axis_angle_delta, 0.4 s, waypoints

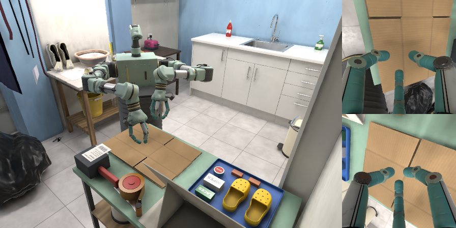R 701 -43 906, 38 18 -91, -82 -38 -42, 20, tips 0 -18 147, 15 9 146, -15 9 146. L 509 63 912, 37 -17 -91, 83 -38 41, 40, tips 0 28 147, 24 -14 146, -24 -14 146. Base. Camera 1558 -117 1544, -84 20 -50, 23 97 1

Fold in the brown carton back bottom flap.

right position: 0.0 0.0 0.0; thumb: 0.0 0.0 0.0; index: 0.0 0.0 0.0; middle: 0.0 0.0 0.0
left position: 0.0 0.0 0.0; rotation: -0.97 -0.17 -0.18 0.1; gripper: 4.0; index: 0.0 0.0 0.0; middle: 0.0 0.0 0.0
base: -0.5 12.3 -10.9
